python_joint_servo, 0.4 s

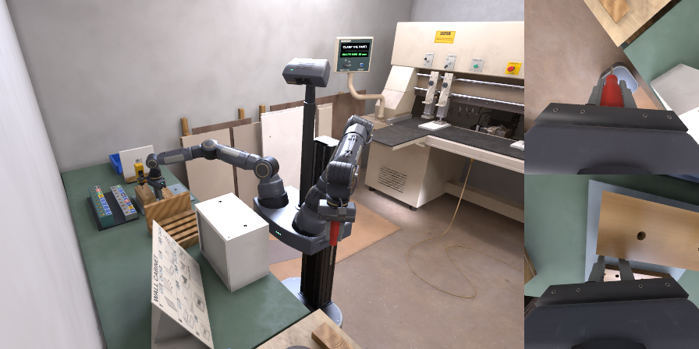R joints 55 64 56 39 -67 83 -37, 524 -603 58, 0 0 -100, 26 -96 0, 24. L joints 20 -11 -13 97 -19 82 13, 262 459 323, 0 0 -100, 71 -71 0, 27. Torso joints 576. Base. Camera 921 1024 946, -51 -75 -43, -83 56 -1
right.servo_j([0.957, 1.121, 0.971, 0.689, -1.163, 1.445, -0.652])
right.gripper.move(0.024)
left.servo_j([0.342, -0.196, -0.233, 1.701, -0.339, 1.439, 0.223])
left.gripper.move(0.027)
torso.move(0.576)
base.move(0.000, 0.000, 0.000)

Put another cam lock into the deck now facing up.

right.servo_j([0.970, 1.176, 1.000, 0.680, -1.214, 1.420, -0.650])
right.gripper.move(0.000)
left.servo_j([0.343, -0.196, -0.234, 1.703, -0.339, 1.436, 0.222])
left.gripper.move(0.000)
torso.move(0.577)
